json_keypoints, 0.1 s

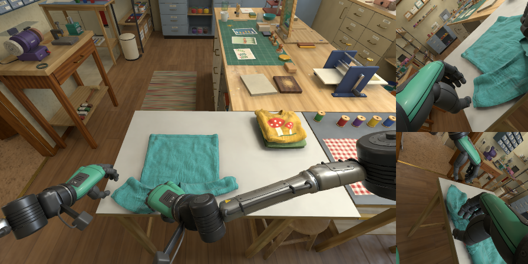R 272 101 935, 10 14 -98, 60 78 18, 31, tips 15 24 124, 21 69 126, 4 70 125, -12 70 122, -28 72 110. L 356 272 928, 27 -10 -96, -92 27 -28, 30, tips 15 -24 124, 21 -69 125, 4 -69 125, -13 -70 121, -28 -72 109. Base. Head 0 46. Camera 86 0 1453, 69 0 -73, 0 -100 0
{"right": {"points": [259.3, 84.3, 1053.0, 256.8, 81.4, 930.4, 286.9, 121.2, 939.4], "thumb": [15.4, 23.8, 124.5], "index": [20.9, 69.4, 125.5], "middle": [4.0, 69.5, 125.5], "ring": [-12.2, 69.5, 121.5], "little": [-27.9, 71.6, 109.5]}, "left": {"points": [323.6, 283.7, 1043.0, 332.6, 278.8, 920.8, 378.6, 265.4, 934.9], "thumb": [15.2, -24.4, 124.1], "index": [20.9, -69.2, 125.1], "middle": [4.0, -69.4, 125.2], "ring": [-12.8, -69.6, 121.3], "little": [-27.7, -72.0, 109.3]}, "base": [0.0, 0.0, 0.000], "head": [-0.001, 0.801]}

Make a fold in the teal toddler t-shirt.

{"right": {"points": [270.7, 77.0, 1074.4, 261.2, 66.8, 952.5, 293.7, 105.9, 957.4], "thumb": [15.4, 23.1, 124.1], "index": [20.9, 69.6, 125.7], "middle": [3.8, 70.0, 125.6], "ring": [-12.2, 69.6, 121.5], "little": [-27.9, 71.7, 109.5]}, "left": {"points": [340.1, 285.9, 1067.2, 337.0, 285.5, 944.7, 383.6, 269.8, 953.8], "thumb": [15.1, -24.6, 124.1], "index": [20.9, -69.1, 125.1], "middle": [4.0, -69.2, 125.2], "ring": [-12.8, -69.7, 121.3], "little": [-27.8, -71.1, 109.4]}}
